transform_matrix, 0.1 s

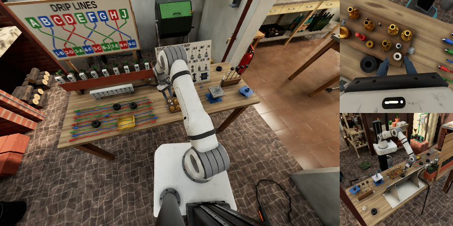R 595 125 58, -35 -29 -89, -64 77 0, 42. Base. Camera -8 146 788, 52 -3 -85, -5 -100 0
matrix: -0.682 -0.640 -0.355 0.595 -0.570 0.769 -0.291 0.125 0.459 0.004 -0.889 0.058; gripper: 0.042
base: 0.000 0.000 0.000

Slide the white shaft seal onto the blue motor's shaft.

matrix: -0.687 -0.633 -0.357 0.594 -0.564 0.774 -0.287 0.125 0.458 0.004 -0.889 0.058
